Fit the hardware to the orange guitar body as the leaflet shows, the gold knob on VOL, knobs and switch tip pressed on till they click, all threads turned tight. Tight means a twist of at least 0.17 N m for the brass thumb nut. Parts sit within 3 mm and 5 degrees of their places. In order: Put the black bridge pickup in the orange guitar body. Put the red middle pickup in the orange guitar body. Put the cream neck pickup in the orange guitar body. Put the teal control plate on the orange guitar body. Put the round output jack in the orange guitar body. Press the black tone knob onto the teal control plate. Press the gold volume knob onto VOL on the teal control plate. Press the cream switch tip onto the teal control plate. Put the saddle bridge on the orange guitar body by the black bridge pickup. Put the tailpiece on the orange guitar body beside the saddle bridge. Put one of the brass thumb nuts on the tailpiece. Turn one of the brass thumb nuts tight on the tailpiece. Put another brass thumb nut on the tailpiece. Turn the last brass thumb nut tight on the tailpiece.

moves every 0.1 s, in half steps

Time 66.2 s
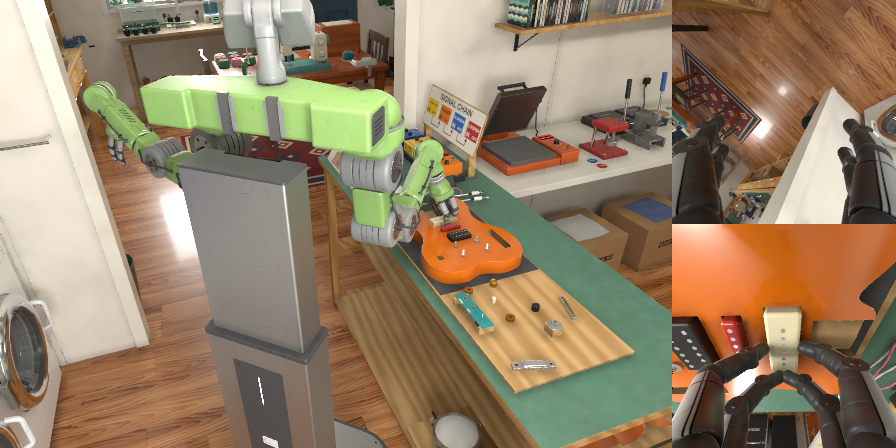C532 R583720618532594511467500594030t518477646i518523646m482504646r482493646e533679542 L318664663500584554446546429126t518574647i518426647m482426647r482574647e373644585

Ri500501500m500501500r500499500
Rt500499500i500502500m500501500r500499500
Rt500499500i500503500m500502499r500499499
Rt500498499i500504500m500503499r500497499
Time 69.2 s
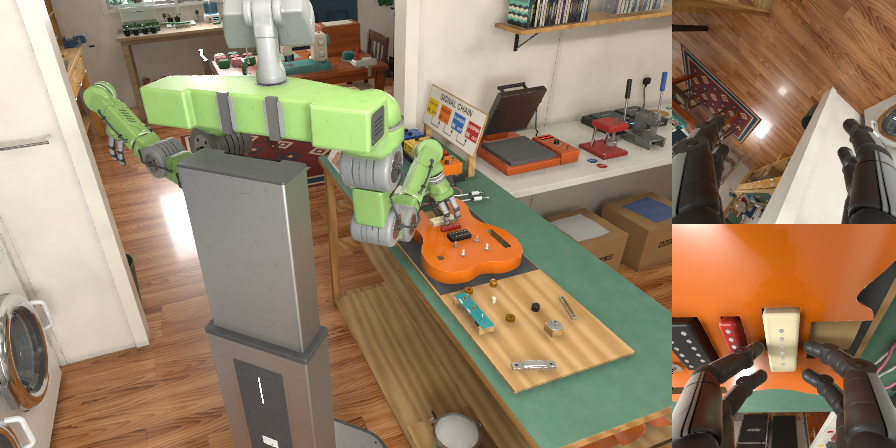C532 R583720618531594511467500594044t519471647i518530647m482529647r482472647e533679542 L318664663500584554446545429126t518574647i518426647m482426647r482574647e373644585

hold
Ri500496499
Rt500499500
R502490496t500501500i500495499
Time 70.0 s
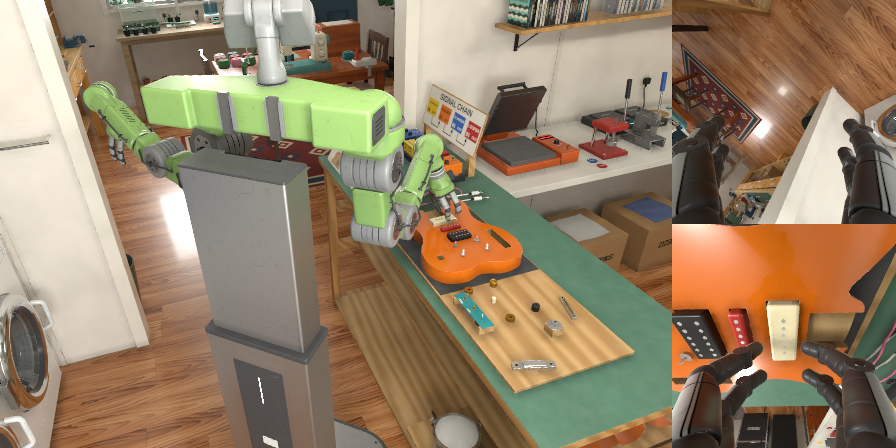C532 R583714617532594511467500594041t519470647i518527647m482529647r482471647e533677542 L318663663500584554446546429126t518574647i518426647m482426647r482574647e373644585

R502488499i500502500
hold
hold
R501500497
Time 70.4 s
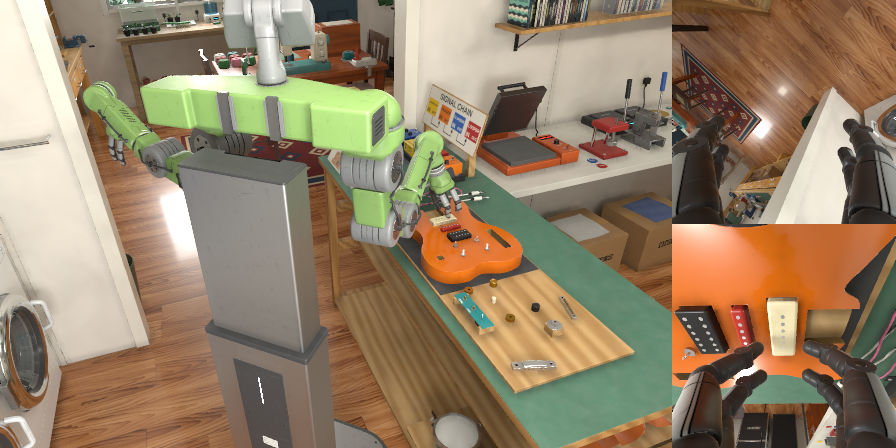C532 R583713618532594511467500594042t519471647i518529647m482529647r482471647e534677543 L318664663500584554446546429126t518574647i518426647m482426647r482574647e373644585

B498505505
B494517514
B490528524
B488534528
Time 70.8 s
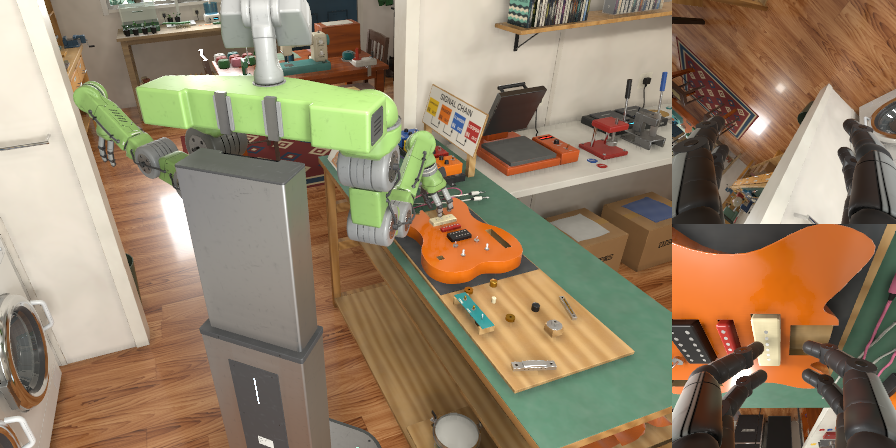C532 R574714623530595512463499593043t519471647i518529647m482529647r482471647e525677546 L308662658497584554448545427126t518574647i518426647m482426647r482574647e363644582

B488532527
B492523519
hold
R523508496
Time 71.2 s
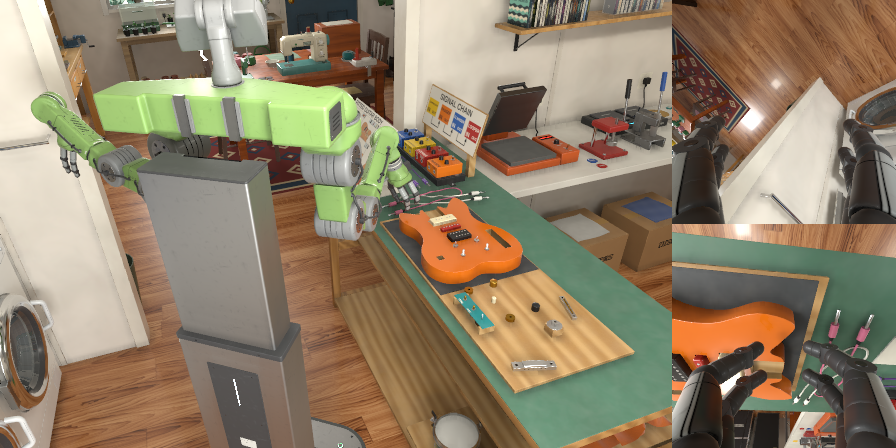C532 R551711630532594514458501591043t519471647i518529647m482529647r482471647e512677551 L282666650496584554453546425126t518574647i518426647m482426647r482574647e348644577

hold
hold
hold
hold
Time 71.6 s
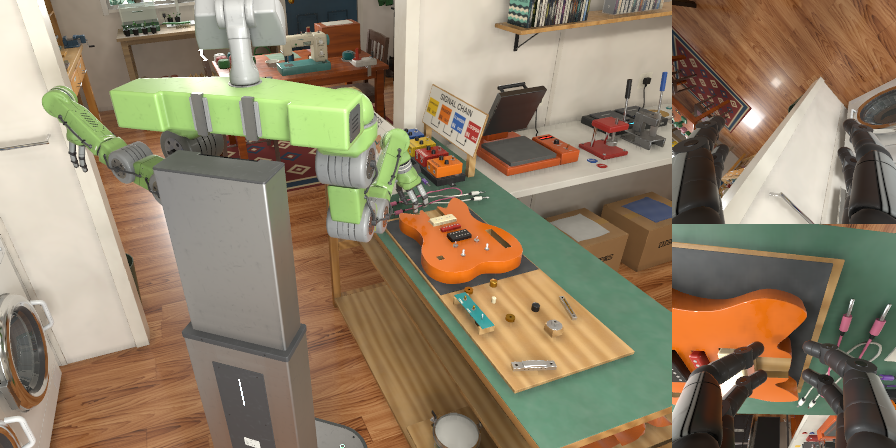C532 R557714630530594514458500591043t519471647i518529647m482529647r482471647e513677550 L289662650494584554452545425126t518574647i518426647m482426647r482574647e349644578

hold
hold
hold
hold
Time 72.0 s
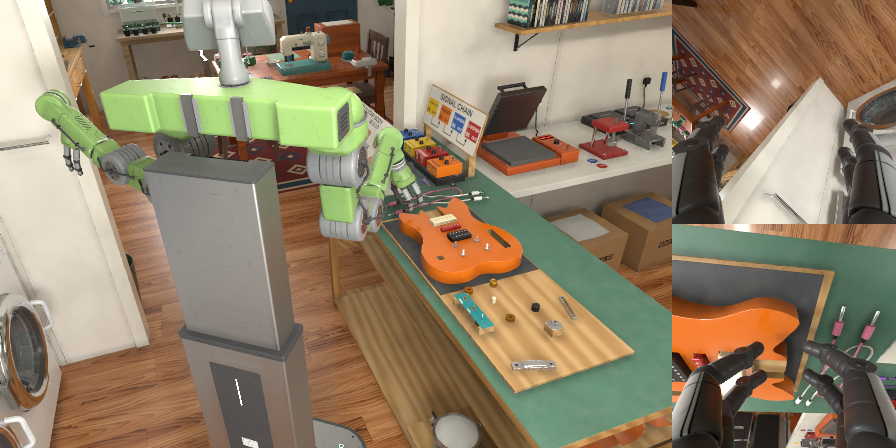C532 R554713630531594514458500591043t519471647i518529647m482529647r482471647e513677551 L285664650495584554453546425126t518574647i518426647m482426647r482574647e349644577

R505502497i500501500m500501500r500499500 L507496496
Rt500491502i500509502m500509502r500491502 L500500496
Rt500477503i500524503m500523503r500476503
R496496498t500467501i500535501m500536501r500463501
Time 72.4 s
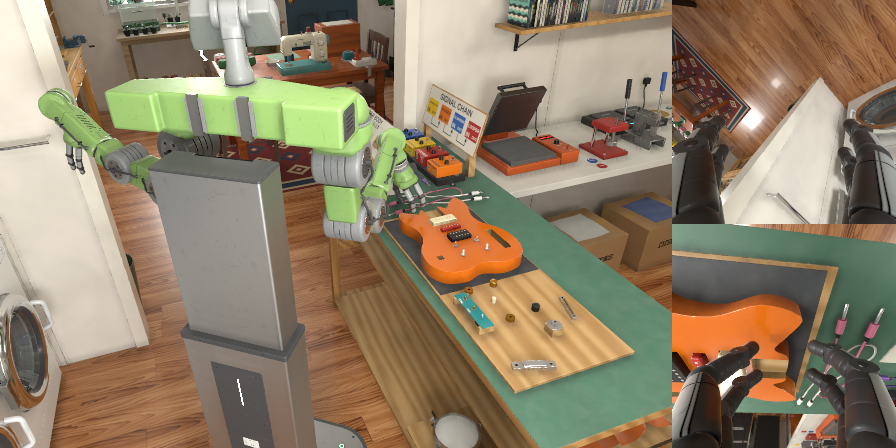C532 R555713630530594514458500591054t519465649i518534648m482534648r482466648e513677550 L287663650494584554452545425126t518574647i518426647m482426647r482574647e349644577

Rt500469498i500533498m500535497r500465497
Rt500479496i500522496
hold
Rt500496499i500504499
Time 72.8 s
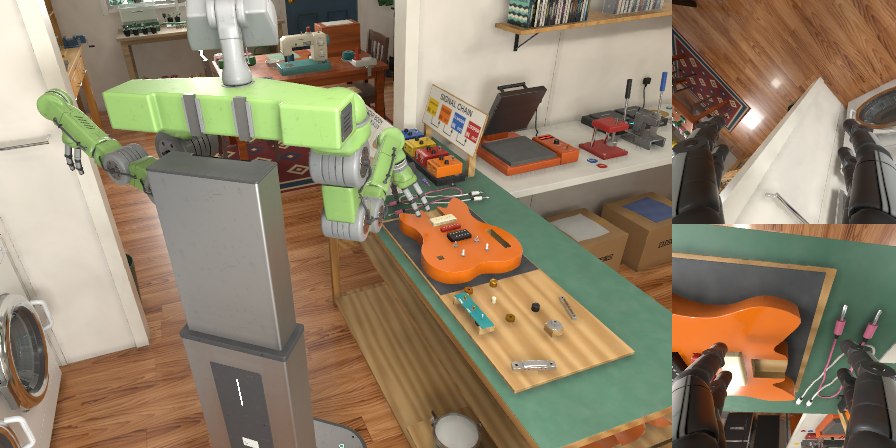C532 R555713630530594514458500591126t519428647i518572647m482573647r482427647e513677551 L286664650495584554453546425126t518574647i518426647m482426647r482574647e349644577

Rt500498500i500502500m500501500
R499496498t500504501i500496500m500497500r500503500
R499484498t500514500i500490500m500491500r500509500
R503472493502500499500t500512500i500488500m500488500r500512500
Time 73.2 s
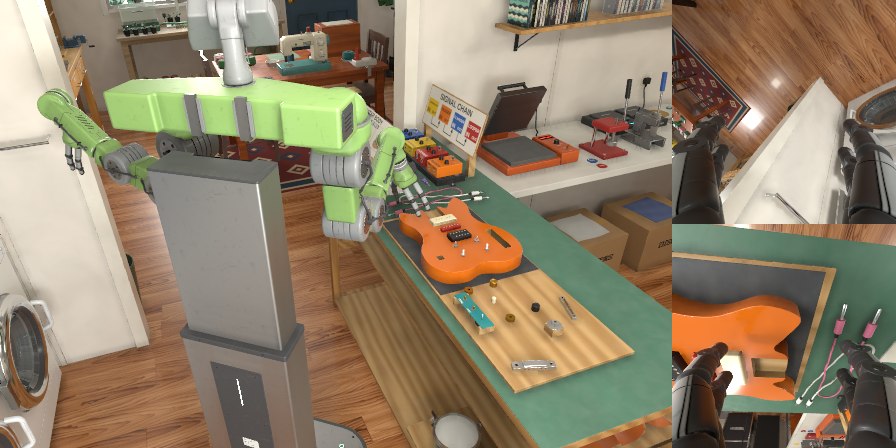C532 R554712630530594514458500591120t519433647i518568647m482569647r482431647e513676551 L286664650495584554453546425126t518574647i518426647m482426647r482574647e349644577

R512472474507506500500t500509499i500489500m500488500r500511500
R522478452514512501500t500505500i500489500m500488500r500511500
R536484439519520500500t500504500i500489500m500488500r500511500
R544490434520528502500t500505500i500489500m500488500r500511500
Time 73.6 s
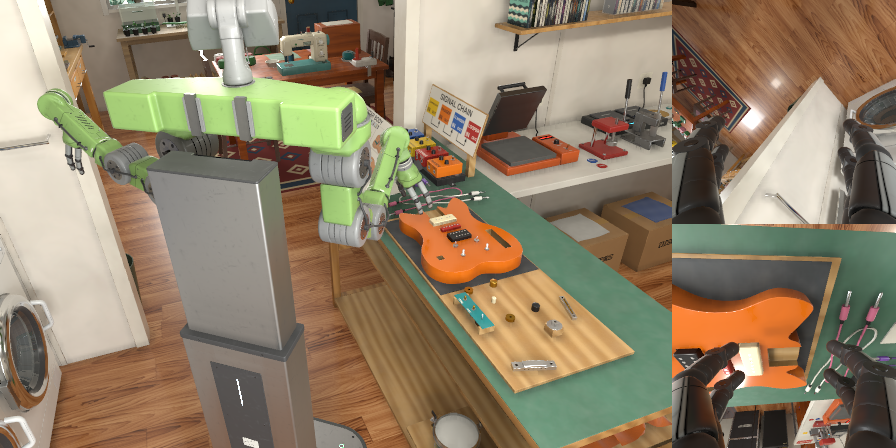C532 R559707622532593520466491594095t519443647i518554647m482553647r482446647e513679543 L287664650495584554453546425126t518574647i518426647m482426647r482574647e349644577

R550496435517532506500t500506500i500489498m500488497r500511498
R551500442516532507500t500507499i500488493m500488491r500512493
R553502445514534508500t500508500i500487488m500487486r500513488
R554502442512534509500t500509497i500488486m500488487r500512486
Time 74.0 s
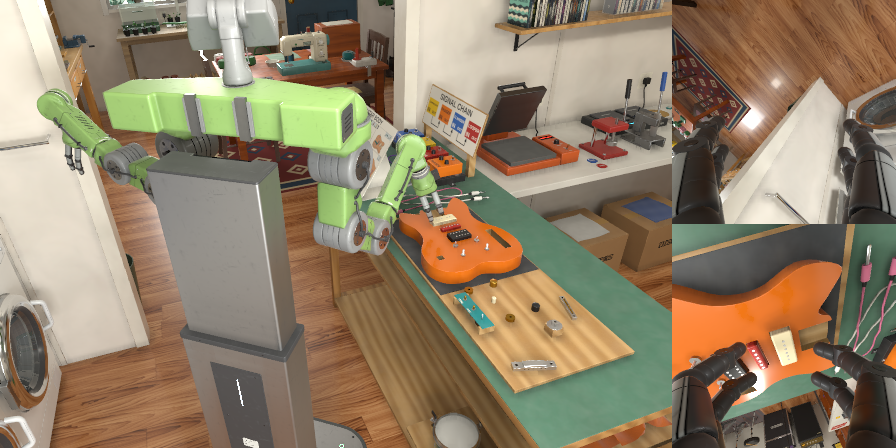C532 R570706609533591524490477597070t519452646i518537640m482536638r482462640e514683534 L286664650495584554453546425126t518574647i518426647m482426647r482574647e349644577

R553500440512534509500t500509494i500490491m500489493r500511491
R553502436511534510500t500509490i500490495m500490497r500510495
R552502432509534511500t500511487i500490499m500489499r500510499
R550502428507534512500t500511491i500488500m500493500r500511500
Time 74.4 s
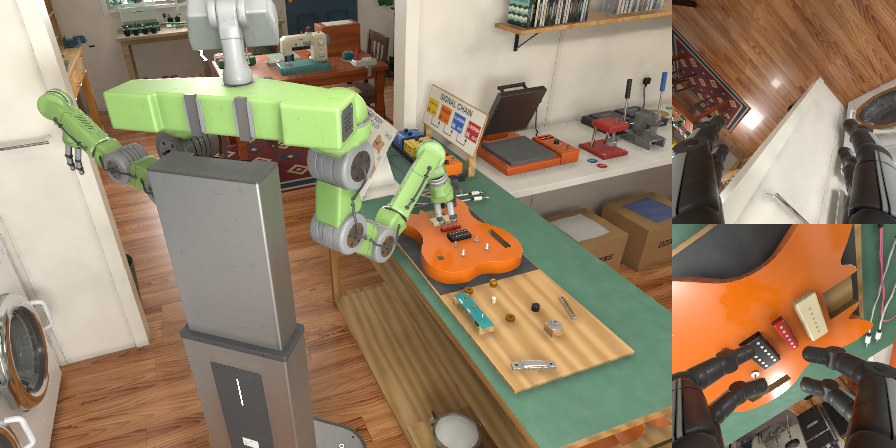C532 R582707596532592524517470594043t519465636i518524631m482523631r482476631e517685529 L287664650495584554453546425126t518574647i518426647m482426647r482574647e349644577

R550502424504536511500t500509495i500495500m500495500r500505500
R548502420503536512500t500507498i500495500m500496500r500505500
R543502416503534512500t500505499
R540502411503534512500t500506500
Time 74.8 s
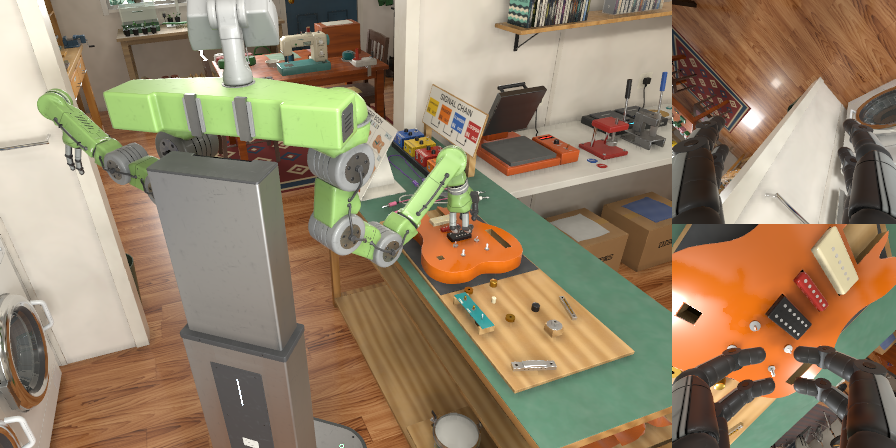C532 R592707579529594519544469584025t519476630i518517631m482517630r482483631e520685525 L287664650495584554453546425126t518574647i518426647m482426647r482574647e348644578

R535500407501536513500t500506500
R529500404499536514500t500506500
R521502399498534515500t500501499i500499499m500499499r500502499
R514500394497534514500t500502499i500495498m500495498r500505498
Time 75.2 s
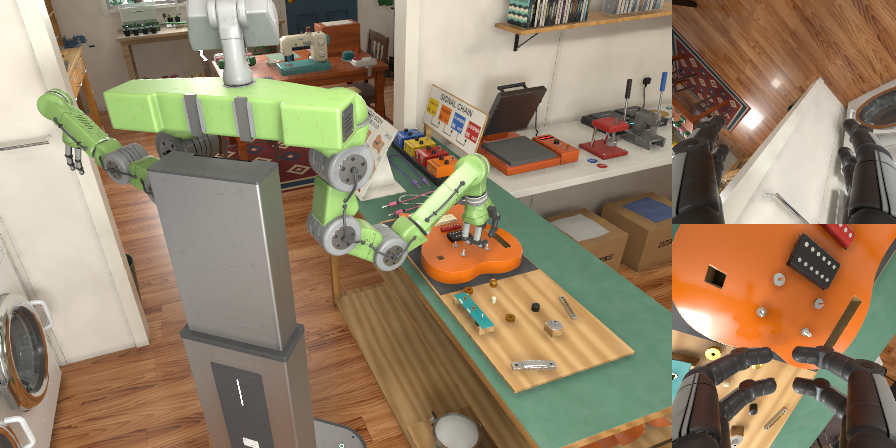C532 R598707558523597513567475569018t519482630i518516631m482516630r482484631e523684519 L287664650495584554453546425126t518574647i518426647m482426647r482574647e348644578

R502502394495532515500t500501500i500499500m500499500r500501500
R490504394494532517500t500503500i500497499m500497499r500503499
R480508396494530517500t500501501i500503501m500502501r500497501
R468514400494528517500
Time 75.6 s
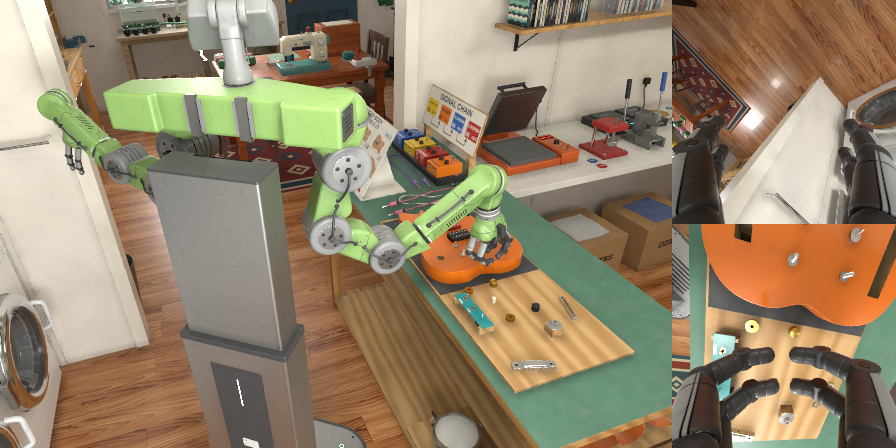C532 R596708535513599506584485552014t519484630i518513630m482514629r482487630e521681513 L287664650495584554453546425126t518574647i518426647m482426647r482574647e348644578

R453524409494524517500
R447532422495522515500
R453538444496518512500
R463536466496512509500
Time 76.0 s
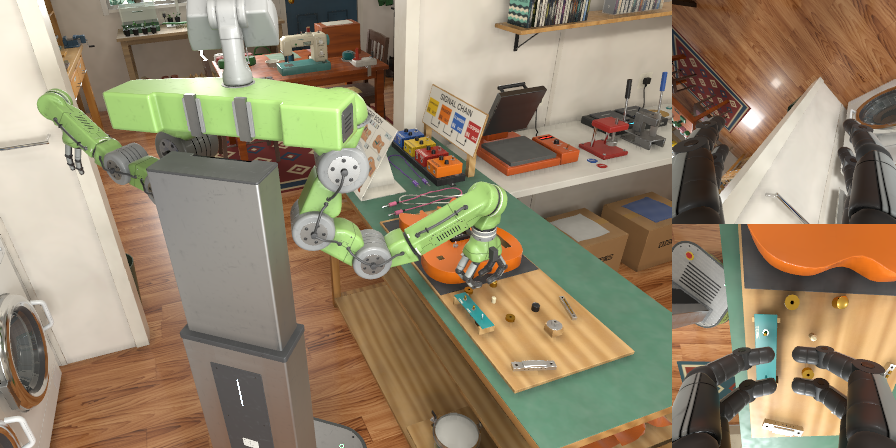C532 R585714518504600502593496537016t519484631i518516630m482515630r482484630e512681509 L286664650495584554453546425126t518574647i518426647m482426647r482574647e349644578

R477530481497508507500
R488524491498504504500
R495518496499502503500
R498512497499502503500
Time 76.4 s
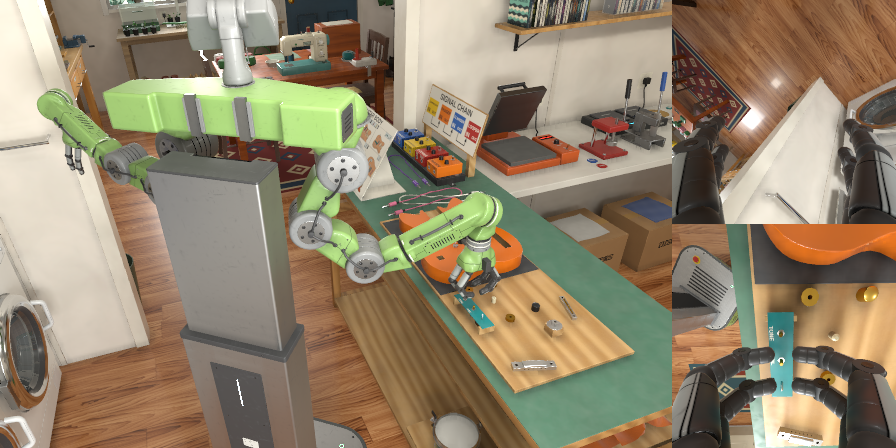C532 R581719516501600501594499533016t519484631i518516630m482515630r482484630e509684509 L286664650495584554453546425126t518574647i518426647m482426647r482574647e349644578

R501506497
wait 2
Re483458499
Re483458499
Re483458499
Re483458499
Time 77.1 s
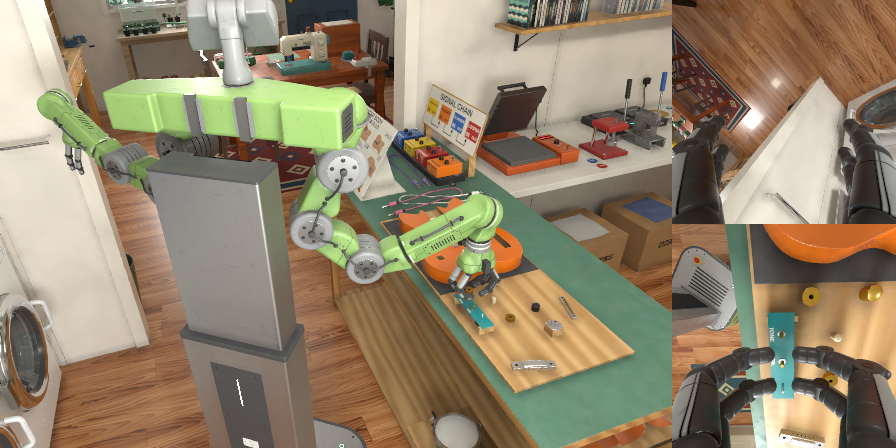C532 R581721516500600500595500532017t519484631i518516630m482515630r482484630e509684509 L286664650495584554453546425126t518574647i518426647m482426647r482574647e349644578

Re483460499
Re483460499
Re483458499
Re483458499
hold
Re483458499
R501502497
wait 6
R498520501
R496540505e488516500
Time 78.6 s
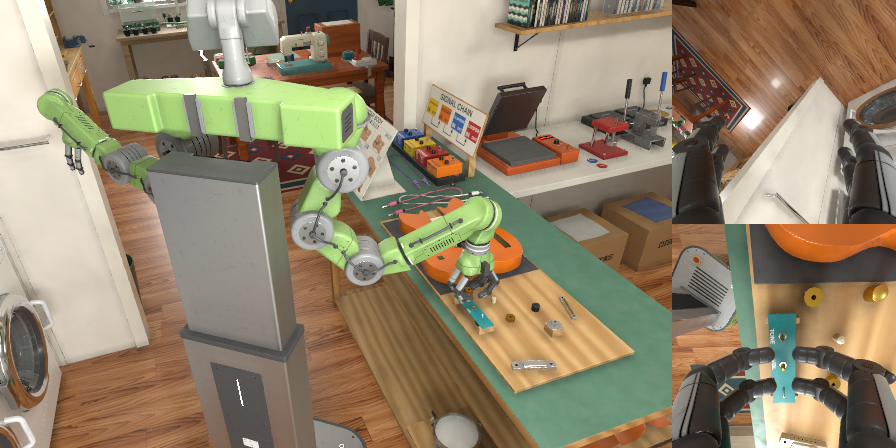C532 R581722516500600500595500532017t519484631i518516630m482515630r482484630e509685509 L286664650495584554453546425126t518574647i518426647m482426647r482574647e349644578

R498544504
R500536500
R501520497
hold
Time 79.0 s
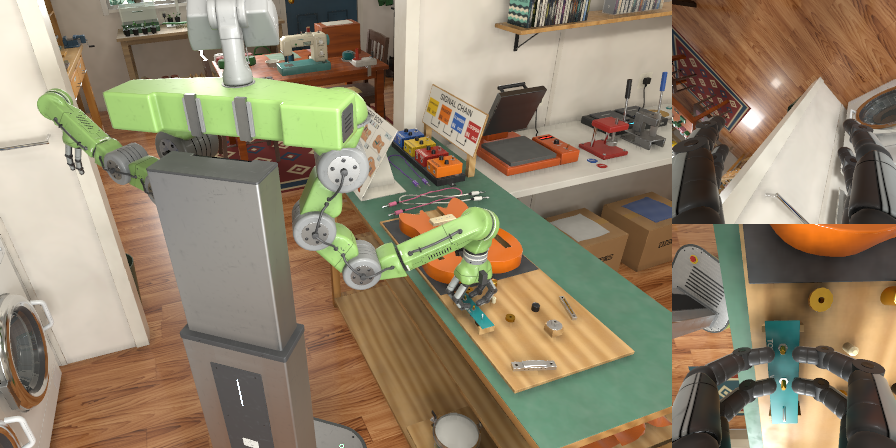C532 R580730517500600500595500532017t519484631i518516630m482515630r482484630e507688508 L287664650495584554453546425126t518574647i518426647m482426647r482574647e349644578

hold
hold
Rt500506500i500495500m500496500r500505500
hold
Rt500505500i500495500m500495500r500505500
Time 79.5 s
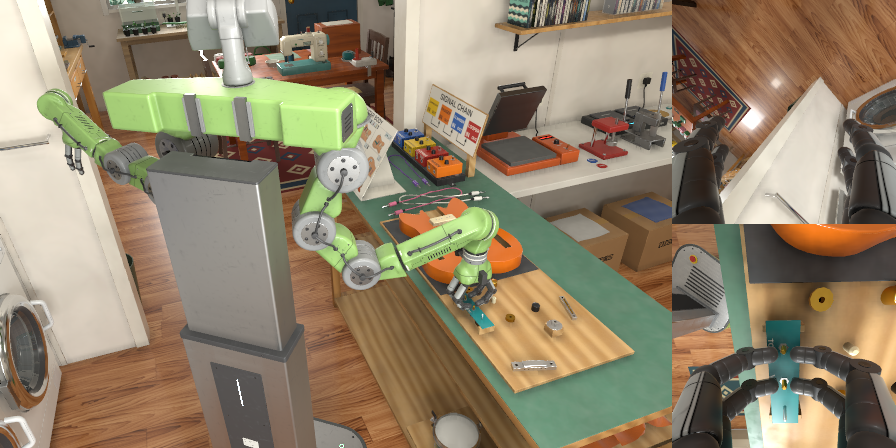C532 R580730517500600500595500532009t519488631i518513631m482513630r482487631e507688508 L286664650495584554453546425126t518574647i518426647m482426647r482574647e349644578

Rt500504500i500495500m500495500r500505500
Ri500495500m500495500r500505500
Rt500501500i500495500m500495500r500505500
Rt500500499i500498499m500498499r500502499
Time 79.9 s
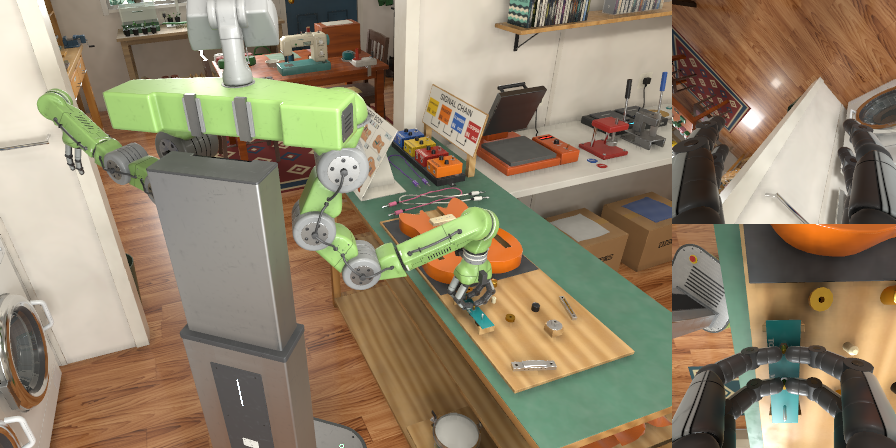C532 R580730517500600500595500532002t519491631i518509631m482508631r482491631e507688508 L286664650495584554453546425126t518574647i518426647m482426647r482574647e349644578

R502502499t500504497i500492495m500493496r500507495
Rt500508494i500488491m500489492r500512491
Rt500506496i500491494m500491494r500510493
hold
Rr500511493
Ri500491494m500490494
Ri500490494
hold
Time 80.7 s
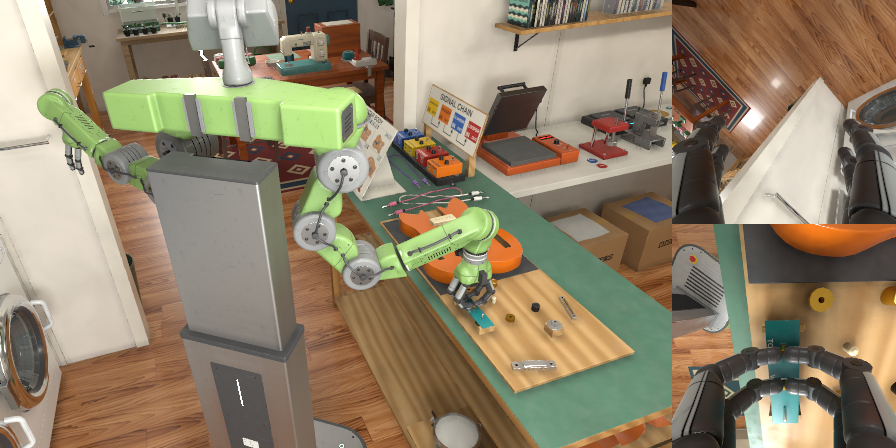C532 R580730517500600500595500532001t519491630i518508630m482508630r482491631e507688508 L286664650495584554453546425126t518574647i518426647m482426647r482574647e349644578

R501492497t500506496m500489493r500512492
R501478497i500489493
R502464499
R502454499t500507496m500488492r500513492
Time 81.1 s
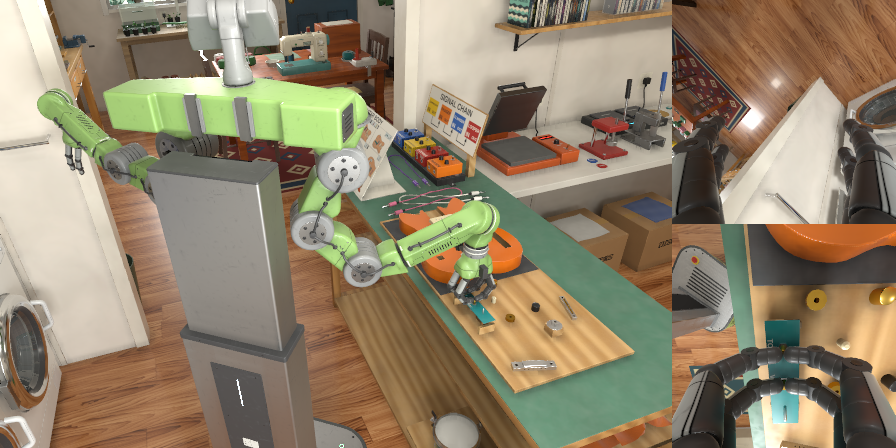C532 R580724517500600500595500532001t519491630i518508630m482508630r482491631e507686509 L287664650495584554453546425126t518574647i518426647m482426647r482574647e349644578

R508454505500494500500t500508495i500488492m500487491r500514490
R520458518500480500500i500487492
R532468534498464501500
R542480547498448501500
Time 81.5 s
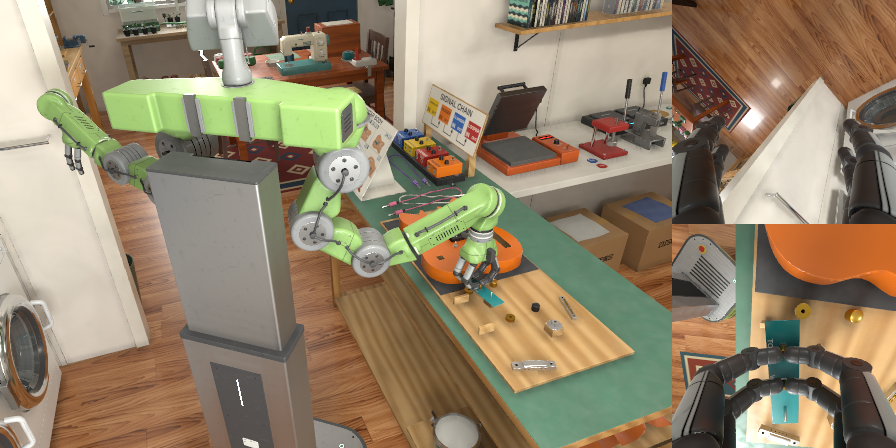C532 R585716522500600500586500550001t519491630i518508630m482508630r482491631e513680510 L286664650495584554453546425126t518574647i518426647m482426647r482574647e349644578

R547488551500436500500
R545492552502430499500
R541494550502430499500
R538498547502430499500
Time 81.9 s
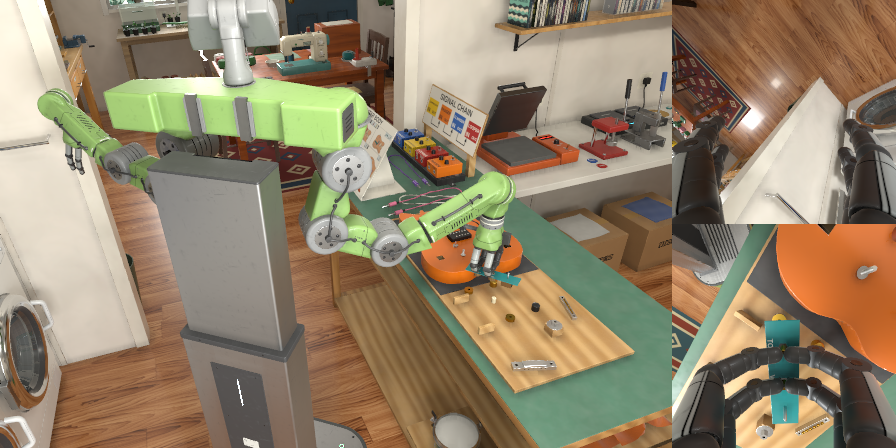C532 R594715534499600499550501587001t519491630i518508630m482508630r482491631e523676514 L287664650495584554453545425126t518574647i518426647m482426647r482574647e349644578

R535498547502432499500
R532498546502430499500
R531500544502430499500
R528500544502430499500
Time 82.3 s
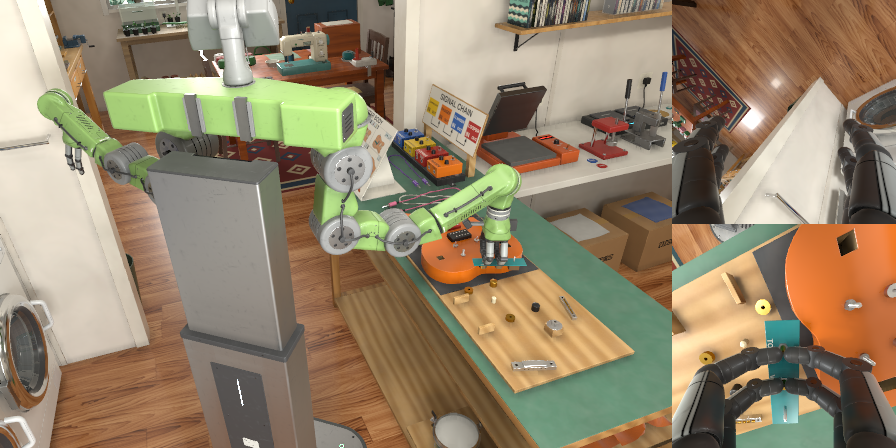C532 R601715545499600499500501600001t519491630i518508630m482508630r482491631e531672519 L287664650495584554453545425126t518574647i518426647m482426647r482574647e348644578

R528498544502430499500
R526500543502430499500
R523500542502432499500
R523498542502432499500
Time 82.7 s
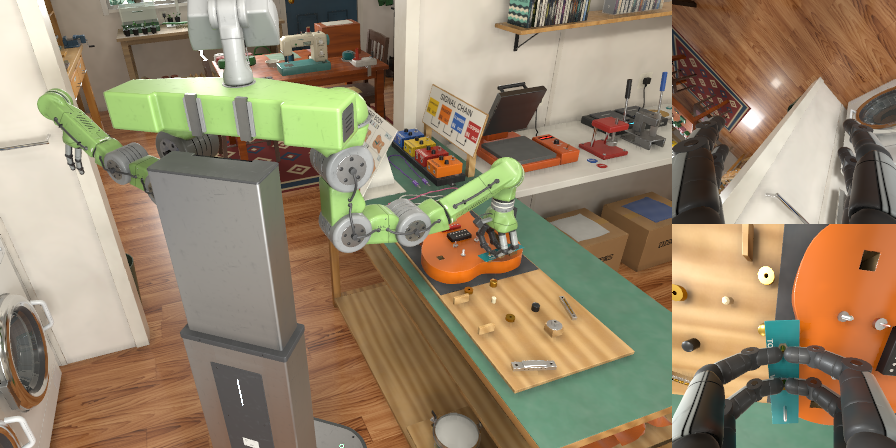C532 R606715555499600499449500586001t519491630i518508630m482508630r482491631e537668524 L287664650495584554453546425126t518574647i518426647m482426647r482574647e348644578

R523498542502432499500
R521498543502430499500
R520500542502430499500
R520498542502432499500
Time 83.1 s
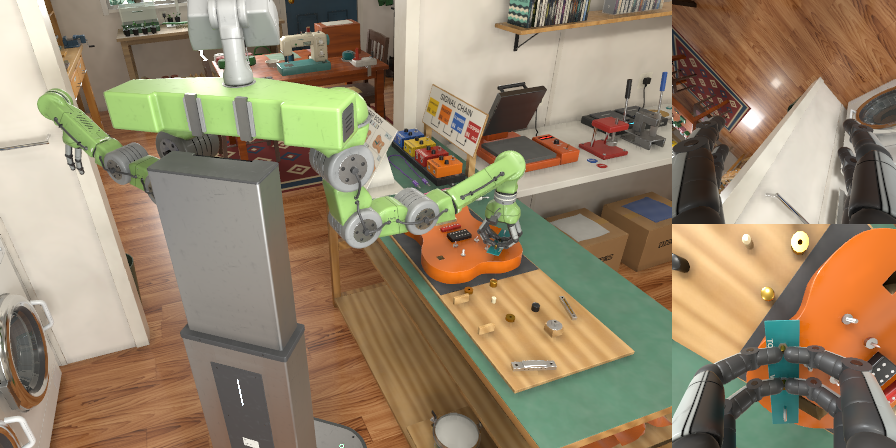C532 R611715565499600499413499548001t519491630i518508630m482508630r482491631e543664530 L287664650495584554453545425126t518574647i518426647m482426647r482574647e348644578

R520498542502432499500
R523498542502430499500
R523500542502432499500
R525500541502438499500t500507496m500486490r500515490
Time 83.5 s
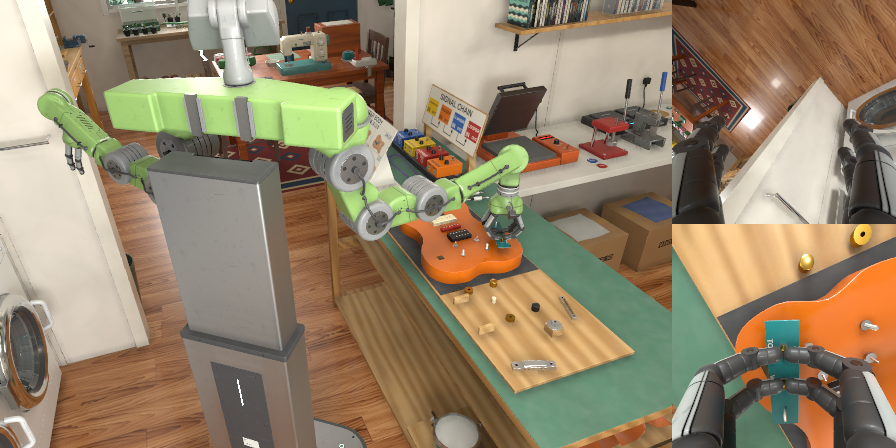C532 R615715573499600499400499505001t519491630i518508630m482508630r482491631e549658536 L287664650495584554453546425126t518574647i518426647m482426647r482574647e348644577

R523500538502448499500
R520498530503462498500
R515500521503474498500
R511500514502482499500
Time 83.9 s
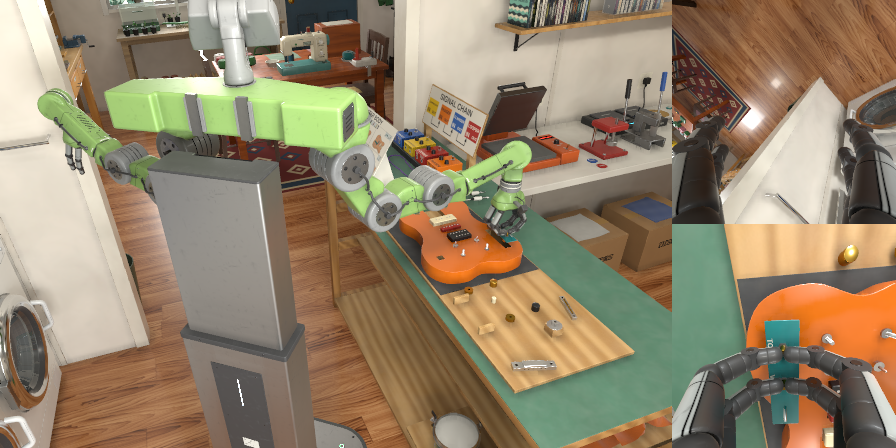C532 R619715581499600499404499474001t519491630i518508630m482508630r482491631e554654541 L287664650495584554453545425126t518574647i518426647m482426647r482574647e348644577

R507500508502490499500
R505500504502494499500
R504500502500496500500
Re503482501
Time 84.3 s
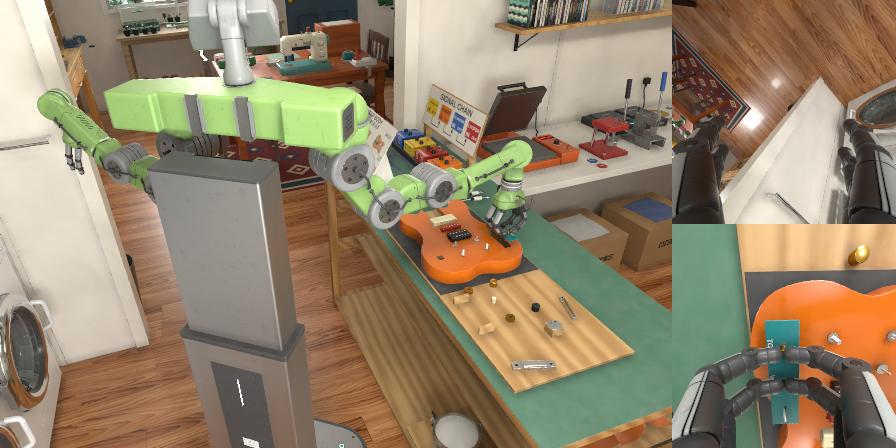C532 R620716583499600499405499467001t519491630i518508630m482508630r482491631e555652542 L287664650495584554453546425126t518574647i518426647m482426647r482574647e348644577

R501500497502500499500e500486500 Le501502502
hold
hold
hold
hold
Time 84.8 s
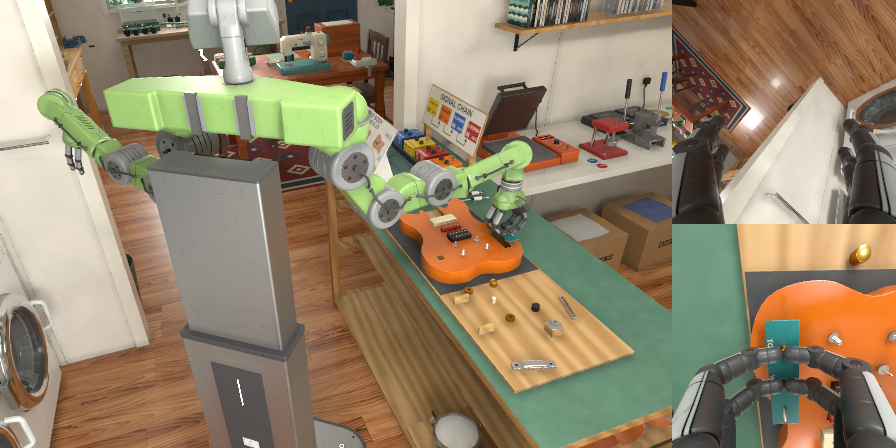C532 R620716583500600500405500468001t519491630i518508630m482508630r482491631e555651542 L287664650494584554453545425126t518574647i518426647m482426647r482574647e348644577

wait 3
R499496498
hold
R498498497
hold
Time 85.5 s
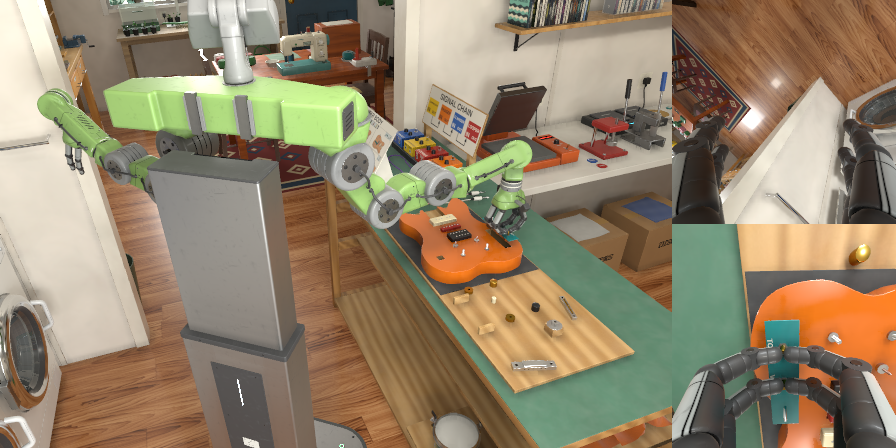C532 R620715583500600500405500468000t519491630i518508630m482508630r482491631e555651542 L287664650495584554453546425126t518574647i518426647m482426647r482574647e348644577

hold
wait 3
R501500497
R501506497
R499510498500500500500
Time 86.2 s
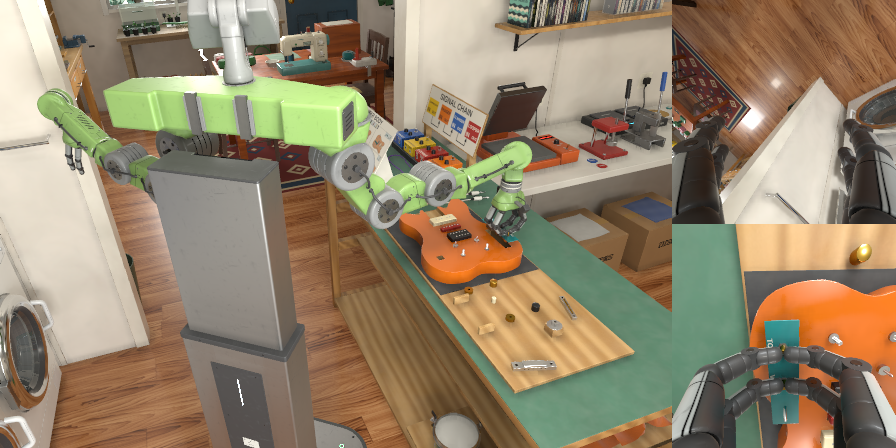C532 R620717583500600500405500468000t519491630i518508630m482508630r482491631e555651542 L287664650495584554453546425126t518574647i518426647m482426647r482574647e348644577

R498510497
R498508497499500498500
R501510497
R501510497
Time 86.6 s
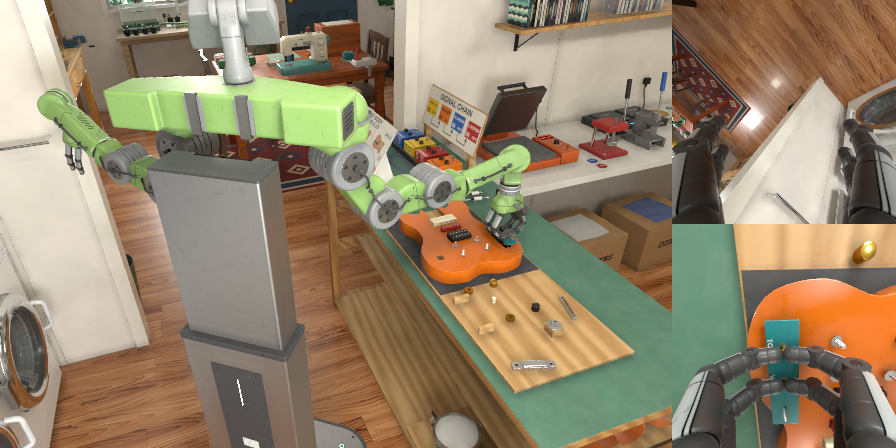C532 R620719583500600499405500468000t519491630i518508630m482508630r482491631e554652542 L287664650495584554453545425126t518574647i518426647m482426647r482574647e348644577

R501510497
R501510497
R501508497
R499508498
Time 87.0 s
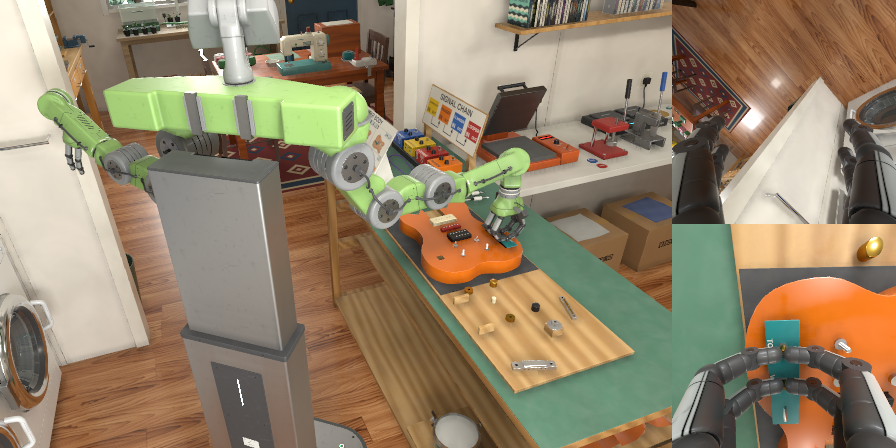C532 R620721582500600499405500468000t519491630i518508630m482508630r482491631e554653542 L287664650495584554453545425126t518574647i518426647m482426647r482574647e348644577

R499510498
R501512497
R501510497
R501506497
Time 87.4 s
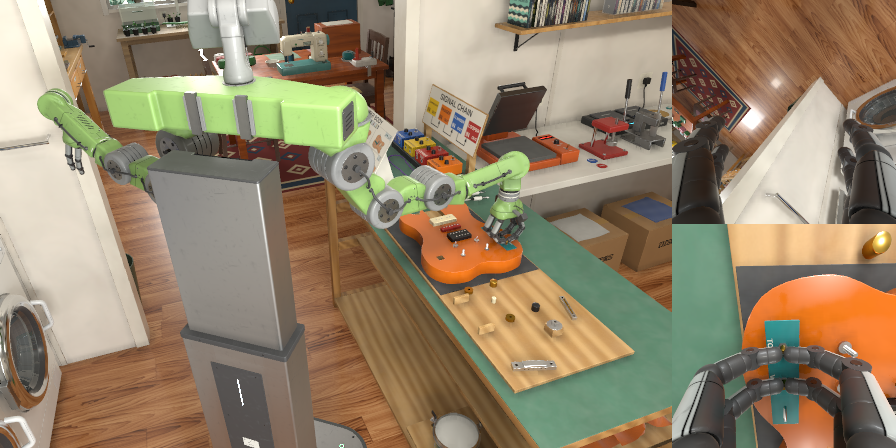C532 R620724583500600499405500468001t519491630i518508630m482508630r482491631e554654542 L287664650495584554453545425126t518574647i518426647m482426647r482574647e348644577

hold
Rt500506497r500515489
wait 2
R499502498t500503498i500494496m500492495r500508495
Rt500500499i500499500m500499500r500501500
Rt500499500i500501500m500501500r500499500
Rt500498500i500502500m500502500r500498500
Rt500498500i500503500m500503500r500498500
